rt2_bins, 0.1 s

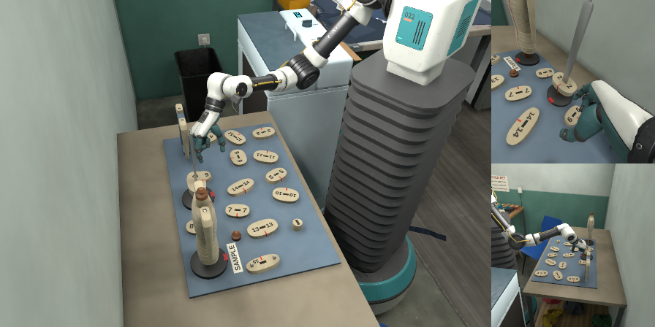R 574 -329 118, 4 33 -94, 99 -10 0, 46, tips 14 5 124, 15 89 125, 6 43 73, -10 41 62, -22 39 58. Base. Camera 1182 442 979, -52 -52 -68, -71 70 0

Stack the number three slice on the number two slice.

0 116 125 126 128 128 142 133 128 128 128 128 128 128 128 128 128 128 128 128 128 128 128 128 128 128
